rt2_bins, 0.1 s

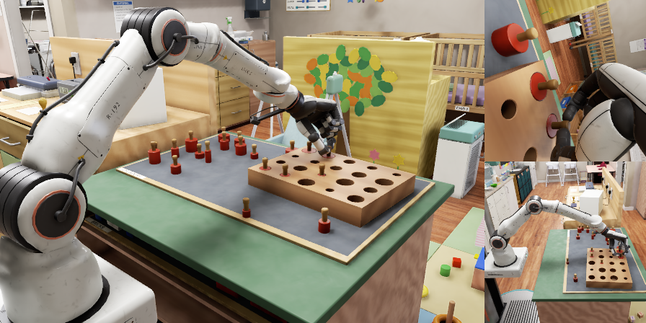R 893 -49 75, 19 -54 -82, 97 24 7, 5, tips 24 47 155, 26 83 157, 9 64 89, -14 60 79, -31 59 72. Base. Camera -171 -627 494, 70 62 -35, 65 -76 -3

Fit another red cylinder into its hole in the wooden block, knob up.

0 128 129 132 128 128 128 228 128 124 128 128 132 128 128 128 131 128 126 130 128 128 129 128 128 128
